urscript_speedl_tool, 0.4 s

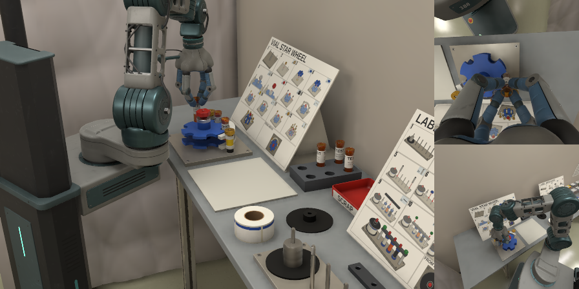R -82 557 1622, 0 100 0, 48 0 88, 18, tips 0 -18 157, 18 0 157, 0 19 157, -19 0 157. Base. Camera 687, -1 40 92, 100 4 0

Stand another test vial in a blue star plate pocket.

speedl(in_tool([-0.004, -0.003, 0.070, -0.02, 0.01, 0.00]), a=5)
rq_move(250)
set_thumb([0.000, 0.000, 0.000])
set_index([0.000, 0.000, 0.000])
set_middle([0.000, 0.000, 0.000])
set_ring([0.000, 0.000, 0.000])
set_base([0.000, 0.000, 0.000])
